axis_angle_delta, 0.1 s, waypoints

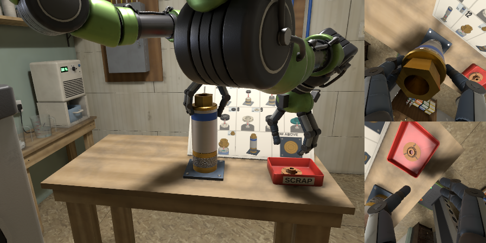R 447 -398 931, 0 0 -100, -76 -65 0, 59, tips 0 -39 145, 12 38 146, -12 38 146. L 530 -175 997, -9 19 -98, 42 -89 -21, 73, tips 0 46 145, 12 -45 147, -12 -44 147. Base. Camera -172 -237 1177, 94 18 -29, 17 -98 -4

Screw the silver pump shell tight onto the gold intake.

right position: 0.0 0.1 0.0; rotation: 0.15 -0.02 -0.99 0.5; gripper: 6.0; thumb: 0.0 0.0 0.0; index: 0.0 0.0 0.0; middle: 0.0 0.1 0.0
left rotation: 0.00 0.01 -1.00 16.6; gripper: 5.7; thumb: 0.0 -2.3 -0.4; index: 0.0 1.7 -0.2; middle: 0.0 1.6 -0.2
base: 0.0 0.0 0.0
